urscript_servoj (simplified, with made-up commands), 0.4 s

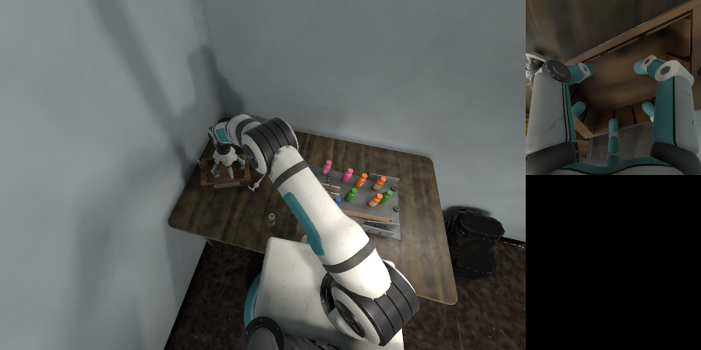R joints -46 67 66 0 46 14, 524 476 57, 1 0 -100, 84 54 1, 102, tips 0 -57 146, 57 -19 147, 35 48 146, -35 49 146, -56 -18 146. Torso joints 742. Base. Camera 9 204 923, 51 10 -86, 20 -98 0
servoj([-0.7995, 1.1716, 1.1580, -0.0087, 0.8046, 0.2381])
rq_move(91)
set_thumb([0.000, -0.057, 0.146])
set_index([0.057, -0.019, 0.147])
set_middle([0.035, 0.048, 0.146])
set_ring([-0.035, 0.049, 0.146])
set_little([-0.056, -0.018, 0.146])
set_torso([0.742])
set_base([0.000, 0.000, 0.0000])

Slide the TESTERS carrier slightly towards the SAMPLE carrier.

servoj([-0.7990, 1.1787, 1.1475, 0.0030, 0.8132, 0.2267])
rq_move(96)
set_thumb([0.000, -0.055, 0.147])
set_index([0.052, -0.017, 0.147])
set_middle([0.032, 0.044, 0.146])
set_ring([-0.032, 0.045, 0.146])
set_little([-0.054, -0.017, 0.146])
set_base([0.000, 0.000, 0.0006])
